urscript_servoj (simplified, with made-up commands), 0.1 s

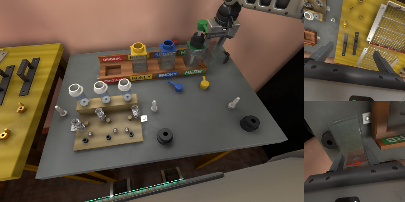R joints 91 46 -104 62 95 -73 -162, 572 -366 838, 10 -1 -99, 3 100 0, 52. L joints -24 127 37 89 123 -97 20, 413 372 1106, 0 0 -100, 0 100 0, 110. Torso joints 348. Base. Head -11 56. Camera 110 -14 1209, 55 -11 -83, -20 -98 0
right: servoj([1.5872, 0.7943, -1.8157, 1.0765, 1.6599, -1.2759, -2.8305])
right: rq_move(134)
left: servoj([-0.4107, 2.2100, 0.6382, 1.5517, 2.1520, -1.6992, 0.3511])
left: rq_move(0)
set_torso([0.348])
set_base([0.000, 0.000, 0.0000])
set_head([-0.1991, 0.9790])

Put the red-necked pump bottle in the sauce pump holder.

right: servoj([1.6415, 0.8543, -1.8077, 1.1824, 1.6432, -1.3266, -2.7416])
right: rq_move(145)
left: servoj([-0.4095, 2.2097, 0.6383, 1.5531, 2.1519, -1.6994, 0.3521])
set_base([0.000, 0.000, 0.0002])
